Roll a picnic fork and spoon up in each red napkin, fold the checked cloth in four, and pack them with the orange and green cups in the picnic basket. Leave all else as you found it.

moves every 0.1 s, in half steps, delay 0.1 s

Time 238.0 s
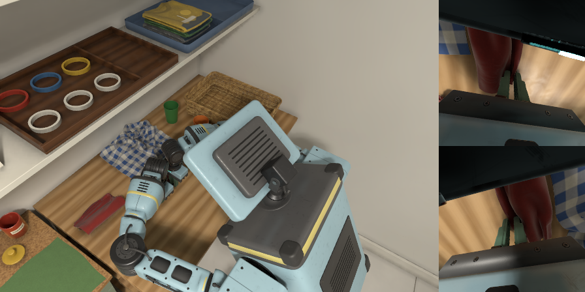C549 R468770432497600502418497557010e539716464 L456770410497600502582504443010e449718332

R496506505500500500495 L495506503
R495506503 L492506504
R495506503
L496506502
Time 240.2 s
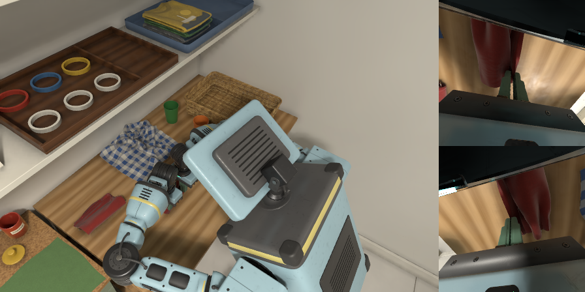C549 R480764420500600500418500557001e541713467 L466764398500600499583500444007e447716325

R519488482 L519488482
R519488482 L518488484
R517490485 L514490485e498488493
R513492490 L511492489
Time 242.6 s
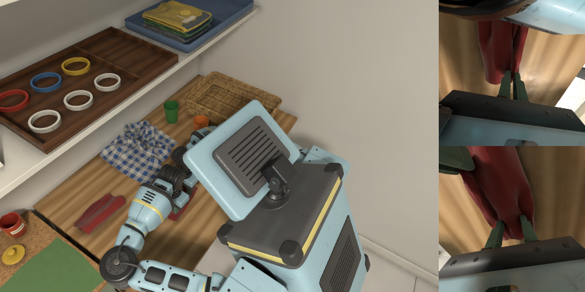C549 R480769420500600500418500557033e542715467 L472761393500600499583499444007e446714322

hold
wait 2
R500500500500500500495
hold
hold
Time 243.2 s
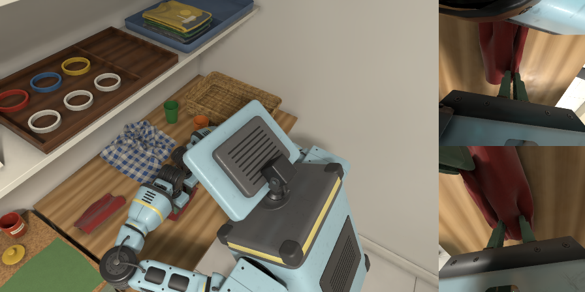C549 R480769420500600500418500557027e542715467 L472761393500600499583499444007e446714322

hold
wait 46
R500502503500500500494
hold
R500500500500500500494
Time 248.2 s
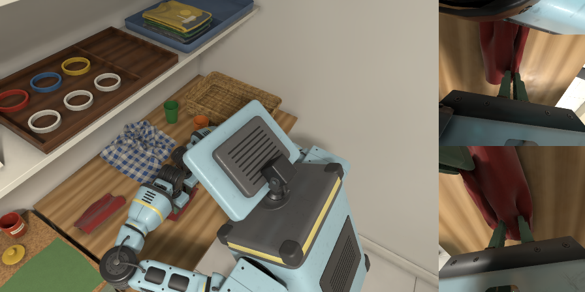C549 R480769421500600500418500557021e542715467 L472761393500600499583499444007e446714322

hold
R500502500500500500494
hold
R502502501500500500496
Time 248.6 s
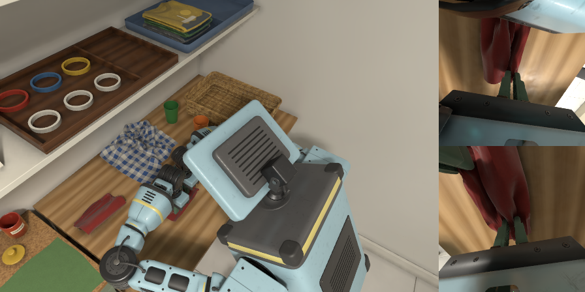C549 R480768421500600500418500557012e542715467 L472761393500600499583499444007e446714322

hold
hold
hold
R501506498498500499497
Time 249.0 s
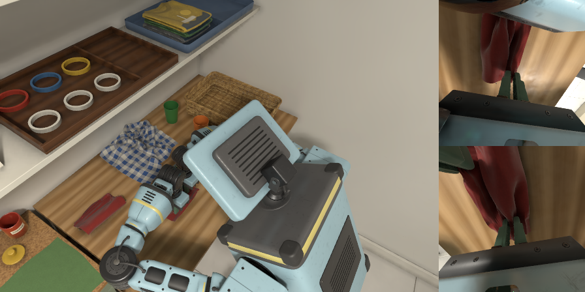C549 R480768421499600500418499557010e542715468 L472761393500600499583499444007e446714322

hold
hold
hold
hold
hold
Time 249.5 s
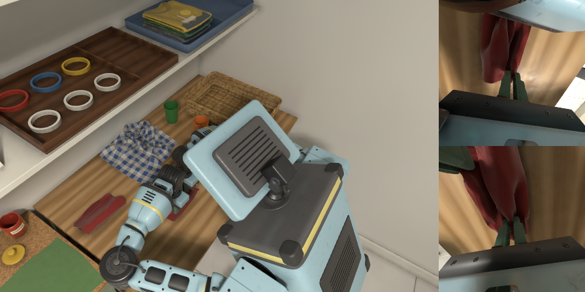C549 R480768421500600500418500557009e542715468 L473761393500600499583499444007e446714322

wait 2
R501494498 L495490503
R501480498 L491480508502500501500
R501468498501500498497 L492470507
R504460498 L496466502
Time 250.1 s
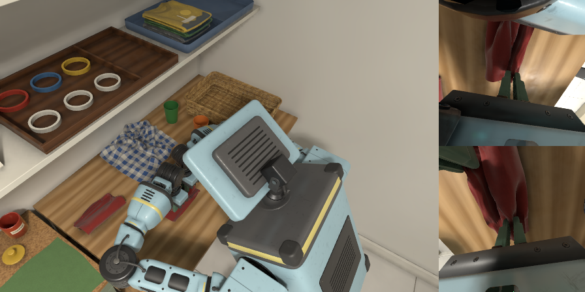C549 R481765421500600500418500557008e542714468 L471758394500600500583500444007e446713322

R507456495 L501460498
R507454495 L508456496
R509452495 L511454493
R511454493 L512452491e501472498
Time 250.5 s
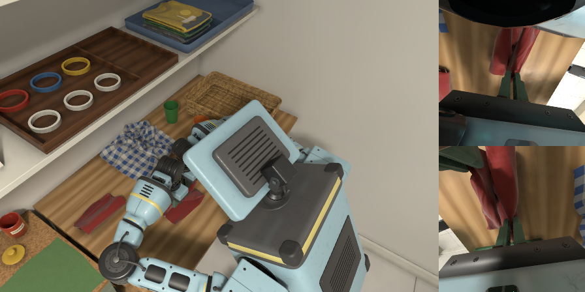C549 R482755419500600500418500557007e542710467 L472749393500600500583500444007e446709323

R515456491 L515454491e502456494
R516458490e504472501 L516456490e505450491
R516460490e504472501 L517460488e502460491
R516464490 L517464488
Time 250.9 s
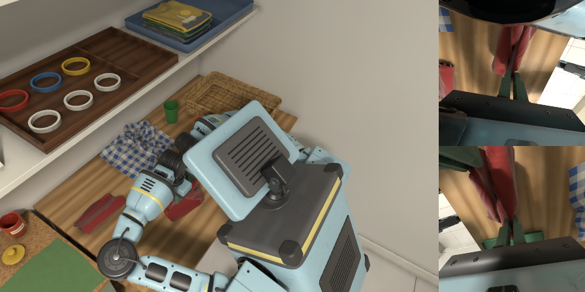C549 R485746417500600501418500557007e542704467 L475739391500600500583500444007e447700322

R516470490 L514470488
R512474491 L512476491
R507486495 L508486496
R502496497 L504496498
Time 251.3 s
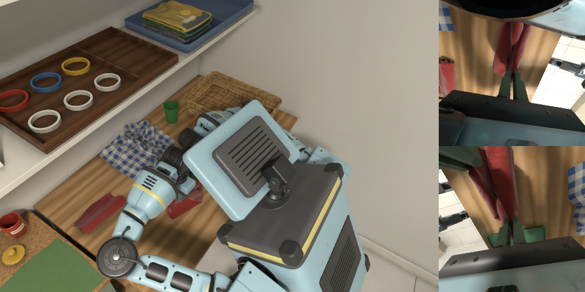C549 R488739415500600500418500557007e543700467 L478733389500600500583500444007e448696321

L500500500
R500500500
hold
hold
R491502505 L491502505
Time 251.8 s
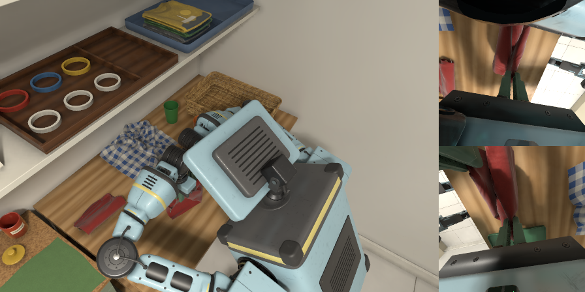C549 R489739415501600500418500557007e543700467 L478733389500600500583500444007e448696321

R483504512 L483504512
R478506516 L479508514
R475506516499500502500 L478510516
R475508516 L476512517
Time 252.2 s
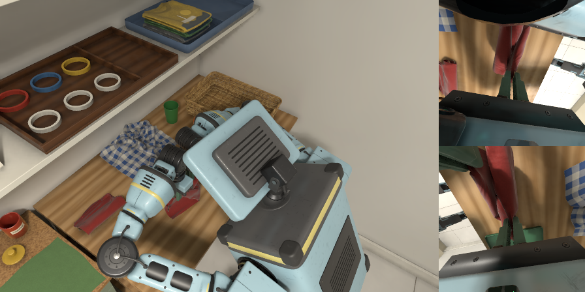C549 R485740417501600500418500557007e542701467 L475734391500600500583500444007e448697322

R474512517 L475514519
R472516519 L474518517
R474520517 L474522517
R476526517 L474526517
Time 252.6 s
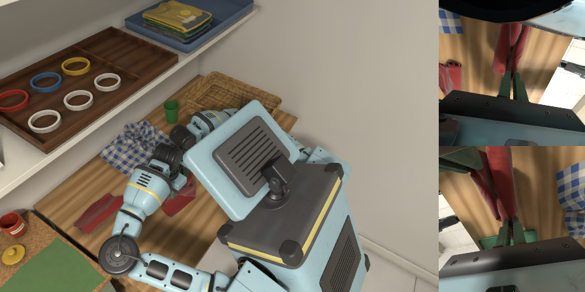C549 R479743421500600500418500557007e541703466 L470737394500600500582500443007e448699324

R476530517 L475528519
R476532517e495510496 L476532517e499510504
R478534516e494510495 L479534514
R480534512 L480532512
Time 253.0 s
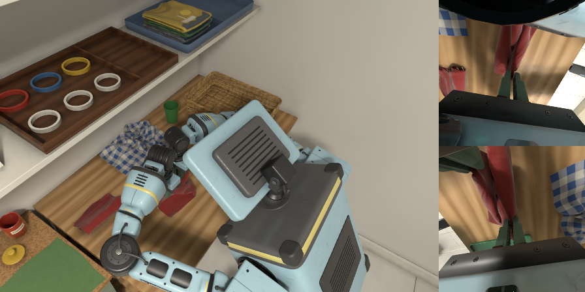C549 R474749425500600500418500557007e539706465 L464743398500600500583500444007e448702325

R481534511 L483534512
R484536510 L484536510
R484536510 L486536512
R485534509 L487534510
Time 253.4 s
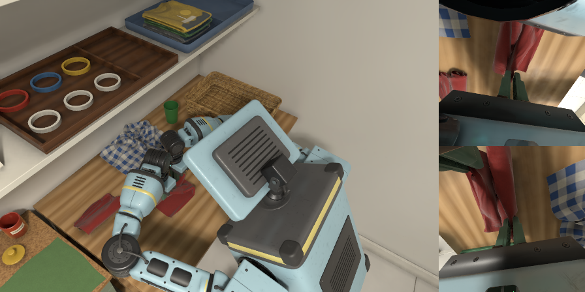C549 R470757428500600500418500557007e538710464 L460751401500600500583500444007e448706326

R487532510500500500497 L485532509
R487528510 L484528510
R484522510 L484524510
R483516512 L484514510502502501500
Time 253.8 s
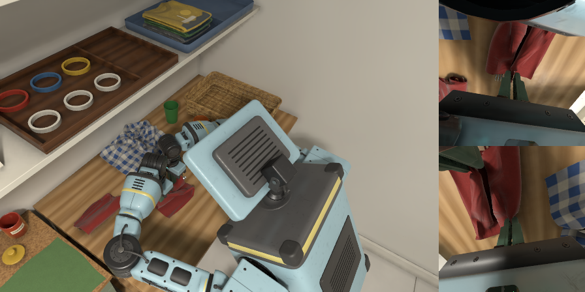C549 R467764430500600500417500556004e537713462 L457758403500600500583500444007e448710328

R483510512 L483508512
R489504507
L498502503
L500500500
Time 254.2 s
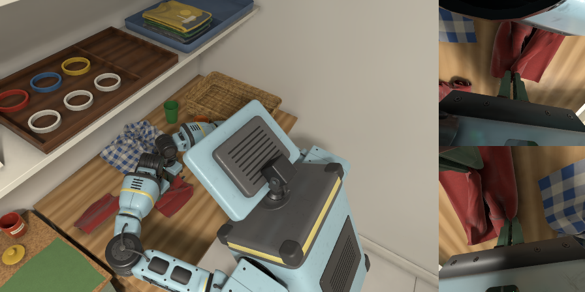C549 R464766432500600500417500556004e535715461 L454760405500600500582500443007e448711329

hold
R500500500500500500512
R501502498
R502504497
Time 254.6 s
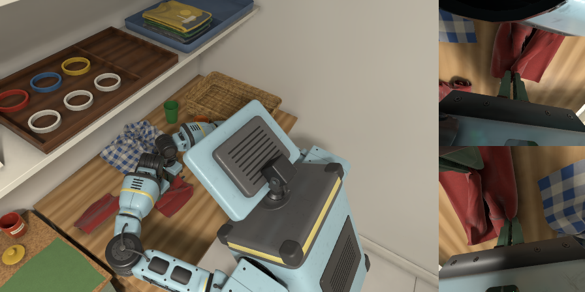C549 R464766432500600500417500556008e535715461 L454760405500600500582500443007e448711329

R501504498499502502500
hold
R500502500500500500500
hold
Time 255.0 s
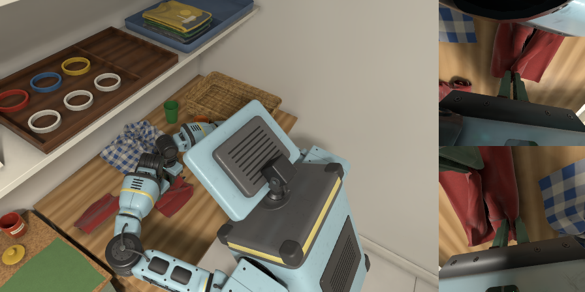C549 R464767432499600499418500557016e536715461 L454760405500600500582501443007e448711329

hold
R500488500 L502500497
R501476498500500500503 L508498493
R501468498e502476501 L510498490
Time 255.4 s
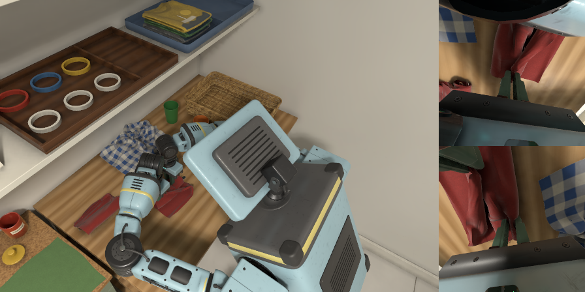C549 R464766432500600500418500557016e536715461 L454760405500600500582501443007e448711329

R504468498501500498506 L510500490500498500500
R505474497 L513500490
R508480493500500500506 L514502488502500501500
R517482488 L517506485
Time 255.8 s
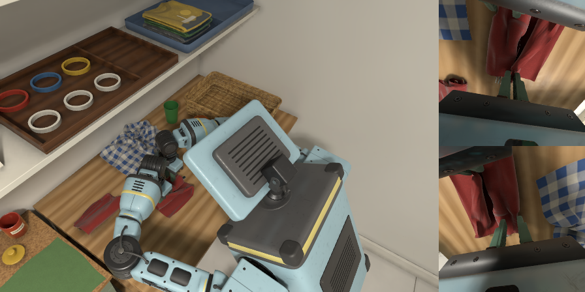C549 R465759431500600500418500557022e536710461 L457760403499600500583501444007e448711327

R526484480502500501506 L517508485
R533490475 L517512485
R535492471502500501503 L515514487500500503500
R534498473 L513514487e498498493
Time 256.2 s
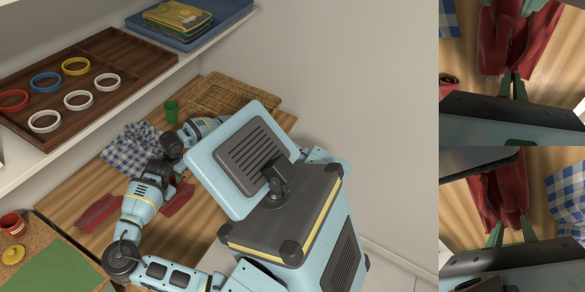C549 R470756427499600501418499557034e538709463 L460762400499600501582502443007e447712324

R530500475500500500503 L511512489
R528504477e508500509 L510510490
R527508478499500502500e508500509 L509512492
R523512480e506502505 L508512493
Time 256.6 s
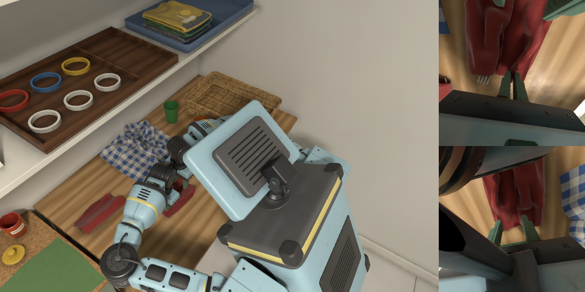C549 R477756421499600501418498557040e540709466 L463765397497600502582503443007e446713322

R522512482502500501503 L507510495
R521514483 L505510497
R518514486 L504510495
L501504498
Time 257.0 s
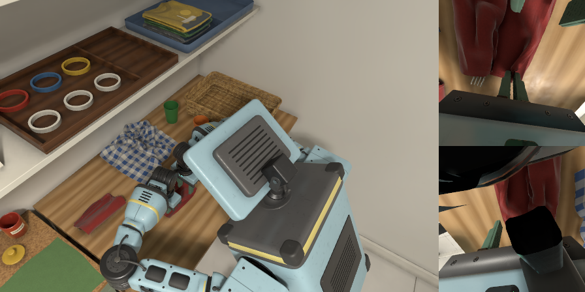C549 R482759417497600502418497557043e541710467 L464767396498600501582503443007e446713322

R502502497
hold
hold
R502502504 L501500498500500500496
R505504507 L504498498500500500509
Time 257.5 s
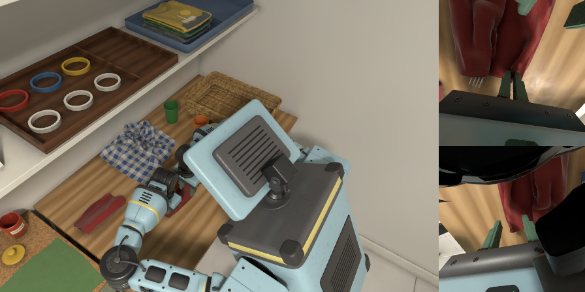C549 R483760416498600502418497557043e541711467 L465768396498600501582503443007e446714321

R508508506500498500500 L504498498
R508510506500498500497 L504498498502500501521
R509510507 L505500497
R509512507 L507500495500500500531
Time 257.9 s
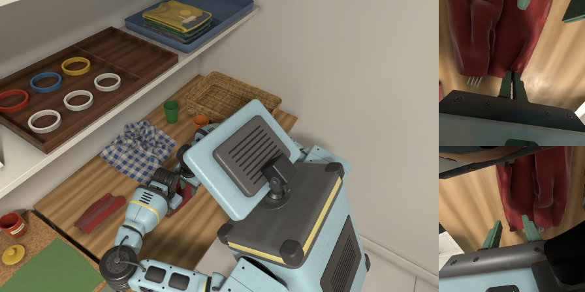C549 R484761417498600502417497556043e543712468 L465767396497600502582503443006e446714321

R511518509 L508500493500500500500
R512520507 L509500495500500500522
R509520505 L505502497
R503520502 L502504497
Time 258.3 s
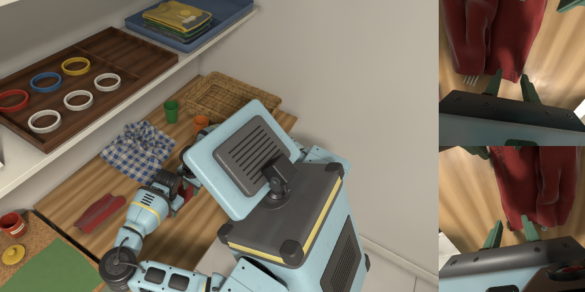C549 R487765419498600502417497556040e545714470 L467767394497600502582504443040e446714320

R499518502 L501508498
R500516500 L500510500
hold
R500502500
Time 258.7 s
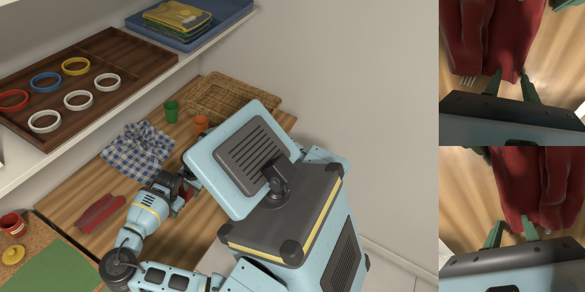C549 R487769420498600502417497556040e546716471 L467769394497600502582504444040e446715320

hold
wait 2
R500502500 L500502500
R500506500 L500506500
R500508500 L500508500
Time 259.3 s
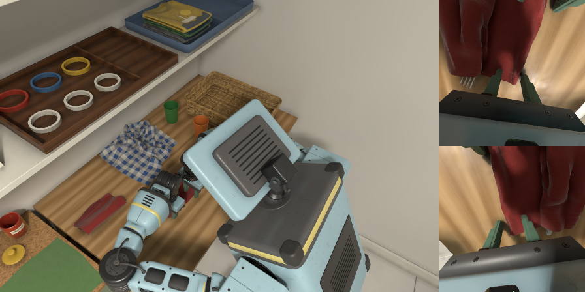C549 R487770420498600502417497556040e546716471 L467769394497600502582504444040e446715320

R500506500 L500508500
R500506500 L500508500
R499506502499500502494 L500508500500500500495
R498508503 L499508502
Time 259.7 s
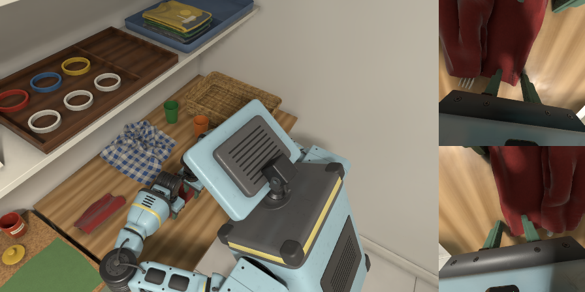C549 R487770420497600502417497556040e546717471 L467770394497600502582504444040e446715320

R495508503500500500494 L495508503500500500491
R495508503 L495508503
R495506503500500500495 L495508503500500500496
R493506505 L493508505
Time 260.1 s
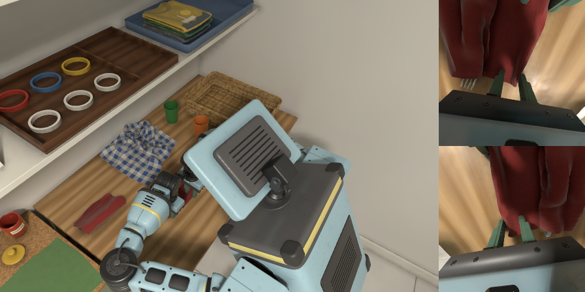C549 R487770420496600502417496556025e546717471 L467770395496600502582504444026e446715320

R495506503498500499495 L495506503498500499495
R495506503 L493506502
R495506503501500498495 L495508503500500497495
R495506503 L495508503
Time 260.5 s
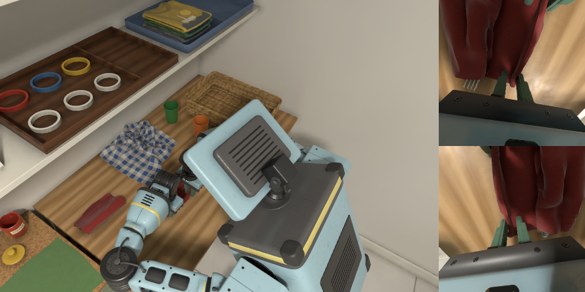C549 R486770421497600502417496556015e546717471 L466770395497600502582504444015e446715321

R495506503500500500495 L496508502500500500495
R493506505 L495508503
R496508505498500499497 L495508503500500500497
R495506503 L492506504
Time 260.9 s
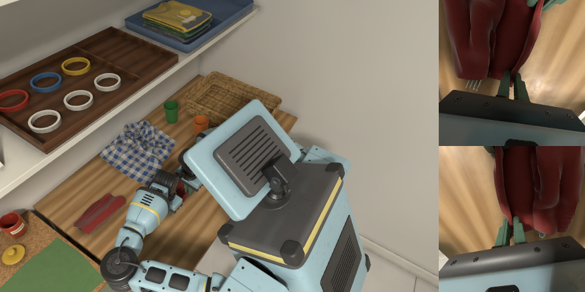C549 R484770421497600502417496556004e545717470 L465770396496600502582504444006e446716321

R495506503 L493508502498500499495
R493506505 L493508502
R495506506500500500495 L495508503
hold
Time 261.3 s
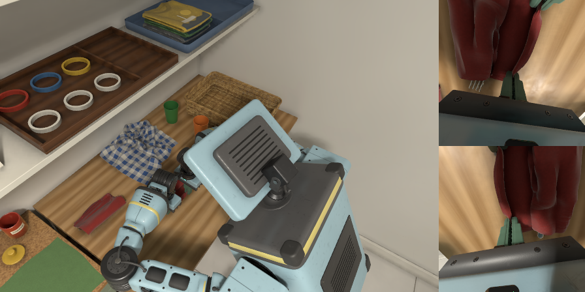C549 R484770422497600502417497556002e545717470 L464770397497600502582504444003e446716322

hold
R499508502 L497506500
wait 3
R498500503 L497502500
R498494503 L494496501
R495488503502500501500 L494490501502500501500
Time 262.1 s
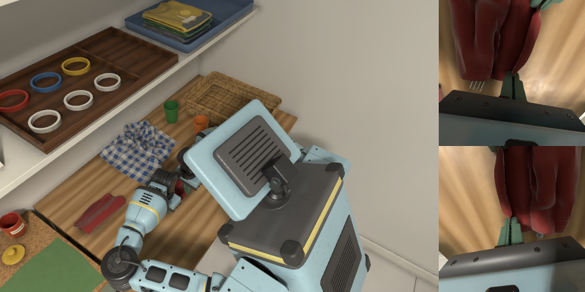C549 R483770422497600502417497556002e545717470 L464770397497600502582504443002e446716322

R495482503 L496484502
R495478503502502501500 L495480503
R495480503502502501500 L493480505502500501500
R493480505503500502500 L493480505502500504500
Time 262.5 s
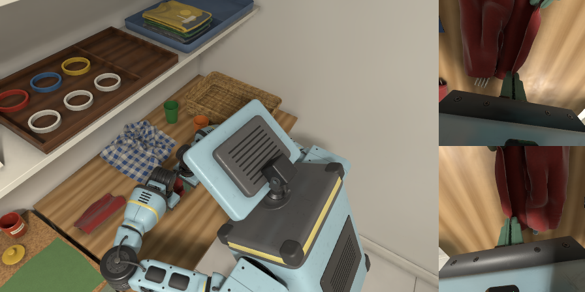C549 R482767423496600503418495557002e545715470 L463767397496600503582504444002e446714322

R489478507505500504500 L492480507503500505500
R488478509503500505500 L491478508503500505500
R487480510503500505500 L487480510503500505500
R486482512503500505500 L486480512503500505500
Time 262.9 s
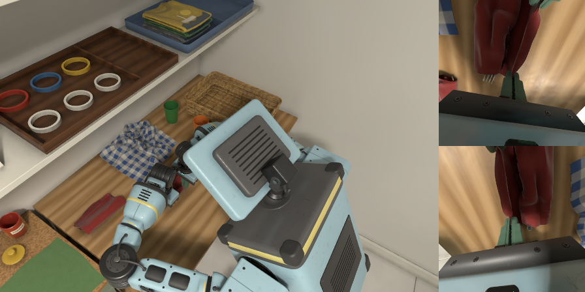C549 R480762424493600505418492557002e544713470 L461762399493600505582508444002e446712322

R484482510505500507500 L486482512505500507500
R486484512505500507500 L486484512505500507500
R486486512504500508500 L484486510505500507500
R485490513504500508500 L484488510504500508500
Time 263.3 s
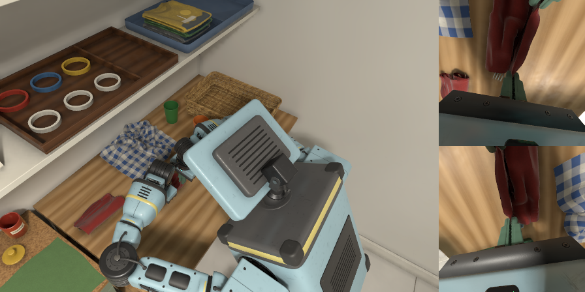C549 R477758427490599508418487556002e544710469 L458759401489599508582513444002e446710323

R484492510505500507500 L486488512504500508500
R485492509503500505500 L487490510503500505500
R488494509503500505500 L489492507505500504500
R493496505 L493496505
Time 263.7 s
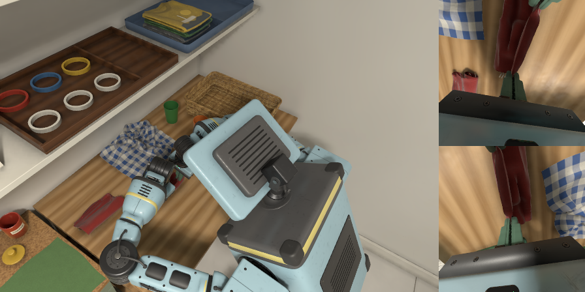C549 R474756429484598511419480556002e544709469 L454755404484598511581519445002e447708323

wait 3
R500500500
hold
hold
R495500503 L495500503
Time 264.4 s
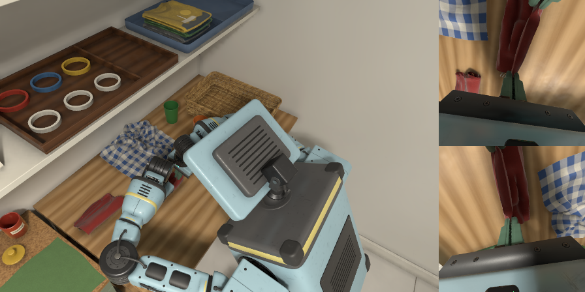C549 R473755430483598512420479555002e544709469 L454755404483598512581521445002e446708323

R488500509 L489500507499500502500
R484502510 L487502510
R484504510 L487502510
R484504510 L486500512
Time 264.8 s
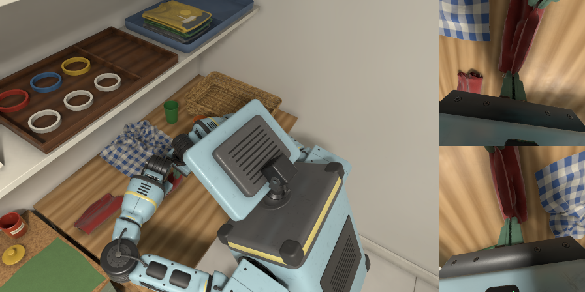C549 R471755431483598512419479555002e543709469 L452755406483598512581521445002e447708324

R483504512498500499500 L486500512498502499500
R483506512497500498500 L484504510
R484510510498500496500 L485510509497500498500
R485516509497500495500 L487514510497500495500
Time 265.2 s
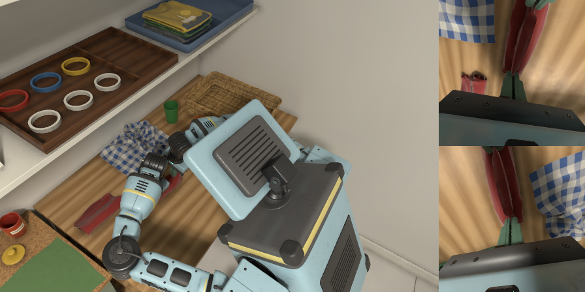C549 R467756434484598511419481556002e542710468 L449756408484598511580520444002e447709327

R488520509497500495500 L487516510497500495500
R488520509497500495500 L488516509498500496500
R489520507497500495500 L489514507497500495500
R491518505497500495500 L491514505495500493500
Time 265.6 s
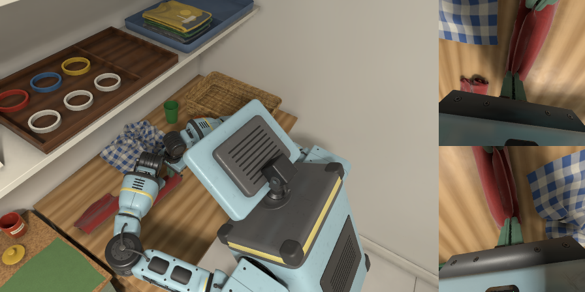C549 R464760436488599508419485556002e540712465 L446759410487599508581515443002e448710329

R493516505495500493500 L493512505495500493500
R495514503495500493500 L495510503495500493500
R496512502497500495500 L496508502497500495500
R499508502
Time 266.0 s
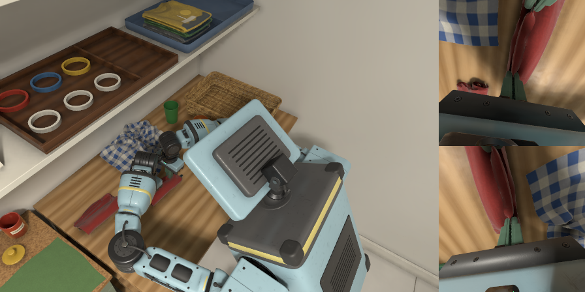C549 R463764437493600505418491557002e538714463 L444762411493600504582508443002e449712332

L500502500
R500500500500500500500
hold
hold
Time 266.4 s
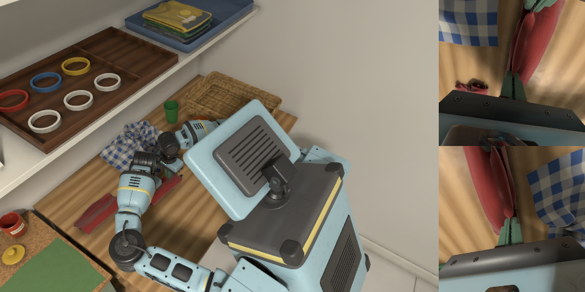C549 R462765437494600504418493557002e538715463 L444762411494600504582507443002e449712333

R495500503498500499516 L493500505498498499516
R492498507 L488500509
R493500505
hold
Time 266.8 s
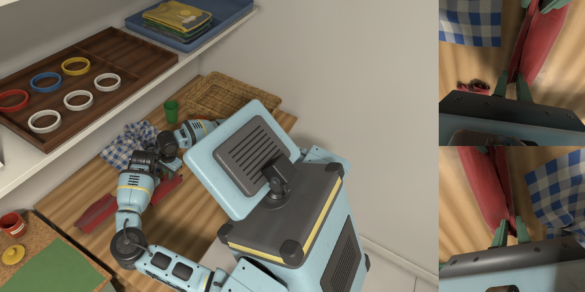C549 R462765438495600503418494557018e537715462 L443762412494600503582506444019e450712334

hold
hold
hold
R493500505502500501500 L491498505502500501500
R484498510503500502503 L483498509503500502503
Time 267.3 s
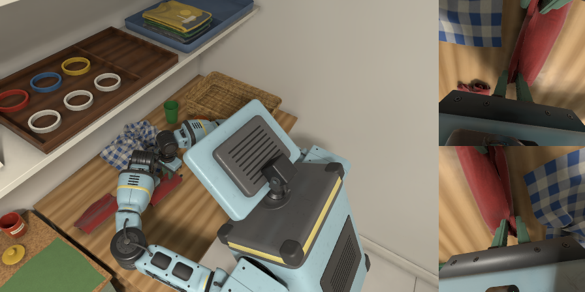C549 R461765438495600503418494557018e537715462 L443762412494600503582506444019e450712334

R481498511 L483498512
R483494512502500501500 L484496510502500501500e503490510
R486486512e498484496 L486486512
R490476510 L489478511
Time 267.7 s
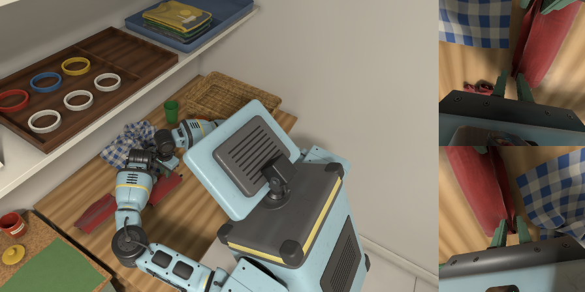C549 R458764440493600505418492557021e535714460 L439762414493600505582508444022e451711336

R490470510 L491476511
R493474509500498503504 L491480508502500501504
R496476512 L493480509
R498474516502500501505 L496480512
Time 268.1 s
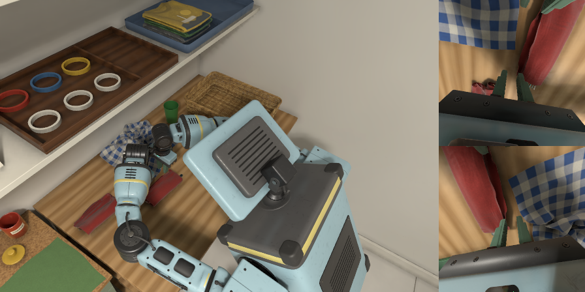C549 R456759443493600505418491556022e534710459 L437757417493600505582509444026e452709338

R500474516 L499482512
R502476517 L497484510502500501503
R505478517 L499484512
R506480515500500500503 L501484511
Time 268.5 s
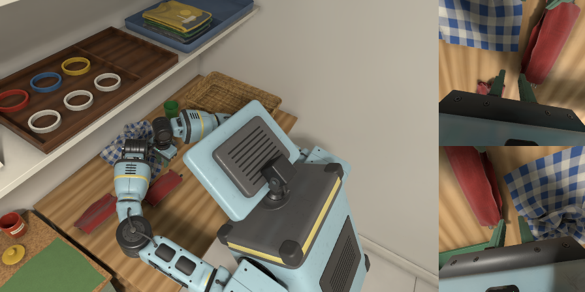C549 R456753446492600506418490556027e535708460 L436753419492600506582510444029e453707341

R507482513 L503486510
R506484512 L501490506
hold
R502498501 L502498501
